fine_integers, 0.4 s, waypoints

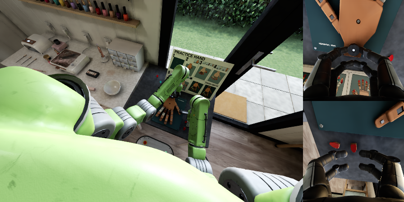R 373 -162 32, -7 -15 -99, 99 11 -8, 25, tips 18 -21 130, 18 20 130, -18 20 131, -18 -20 130. L 539 20 47, 0 0 -100, -14 99 0, 21, tips 19 18 146, 18 -18 146, -18 -4 141, -18 6 141. Base. Camera 91 23 759, 41 17 -90, 38 -93 0
37255,-16222,3225,20501,23024,-2432,2488,1850,-2081,13046,1842,2007,13031,-1842,2034,13071,-1842,-2015,13005,53877,1993,4664,2217,-31295,19,2084,1866,1837,14601,1842,-1847,14600,-1842,-416,14069,-1842,572,14106,0,0,0

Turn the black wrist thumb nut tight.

37239,-16204,3238,20499,23019,-2437,2450,1850,-2084,13048,1842,2017,13019,-1842,2050,13010,-1842,-2037,13016,53333,406,4683,-12709,-28723,14,602,1844,-1091,13117,1842,2081,12294,-1842,1798,12636,-1842,-1810,12613,-22,-2,1
